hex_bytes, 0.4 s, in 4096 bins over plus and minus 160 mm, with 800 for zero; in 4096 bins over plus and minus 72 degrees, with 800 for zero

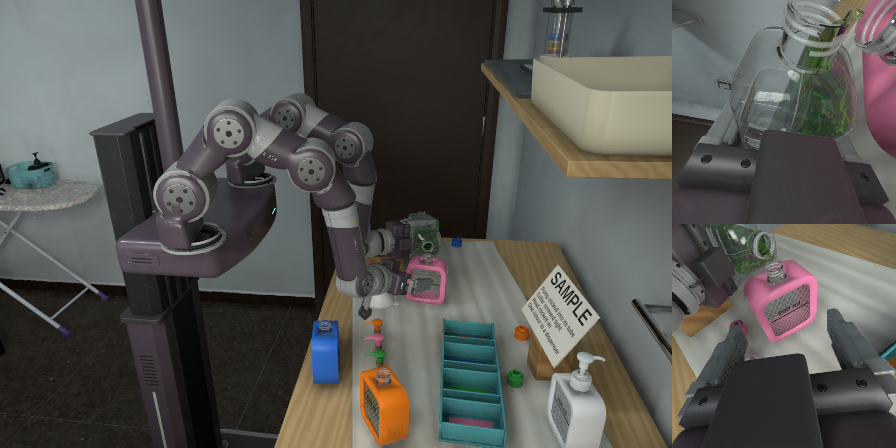R 161 626 1108, 62 36 70, 75 1 -66, 94. L 241 595 1284, 94 5 34, -2 99 -11, 72. Base. Camera 742, -1 40 92, 100 3 0

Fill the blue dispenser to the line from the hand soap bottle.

8008008008008008000007EA7E880F80E80082053B800800800
